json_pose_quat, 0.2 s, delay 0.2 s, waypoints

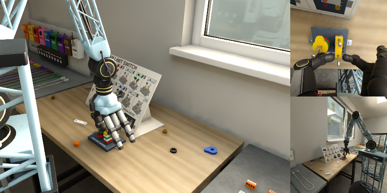R 226 -376 69, -1 -2 -100, -92 -39 2, 20, tips 0 -23 158, 30 116 164, 0 21 160, -30 117 164. Camera -610 -166 636, 83 -37 -43, -39 -92 3
{"arm": {"position": [0.226, -0.376, 0.069], "rotation": [0.011, 0.835, -0.550, 0.000], "gripper": 0.020, "thumb": [0.000, -0.023, 0.158], "index": [0.030, 0.116, 0.164], "middle": [0.000, 0.021, 0.160], "ring": [-0.030, 0.117, 0.164]}}

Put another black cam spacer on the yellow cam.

{"arm": {"position": [0.227, -0.376, 0.091], "rotation": [0.011, 0.838, -0.546, 0.001], "gripper": 0.021, "index": [0.030, 0.124, 0.158], "ring": [-0.030, 0.125, 0.156]}}
